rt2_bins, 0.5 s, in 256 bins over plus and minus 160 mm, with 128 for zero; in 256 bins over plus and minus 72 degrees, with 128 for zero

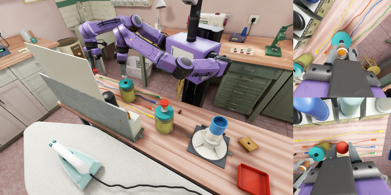R 659 -209 1098, 20 10 -97, 46 -89 0, 40. L 534 -88 1084, 13 -10 -99, -59 -81 0, 33. Camera 798 569 1508, -38 -62 -69, -81 59 -8

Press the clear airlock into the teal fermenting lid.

0 128 128 128 128 128 128 174 129 127 125 128 128 128 187
